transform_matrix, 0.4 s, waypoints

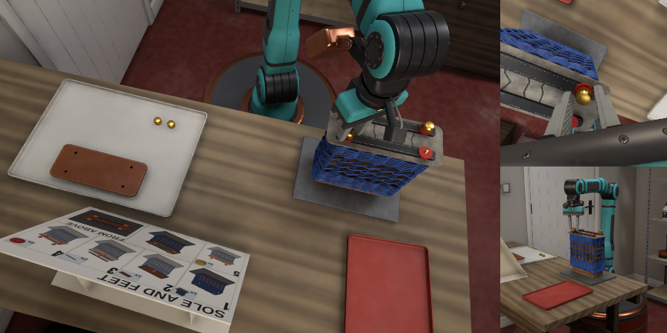R 484 106 271, 0 0 -100, 45 -89 0, 29. Base. Camera 823 -96 826, -41 2 -91, -6 100 5
matrix: 0.894 0.449 0.002 0.484 0.449 -0.894 -0.002 0.106 0.001 0.002 -1.000 0.271; gripper: 0.029
base: 0.000 0.000 0.000

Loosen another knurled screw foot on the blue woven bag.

matrix: 0.187 0.982 0.000 0.484 0.982 -0.187 0.000 0.106 0.000 0.000 -1.000 0.271; gripper: 0.000
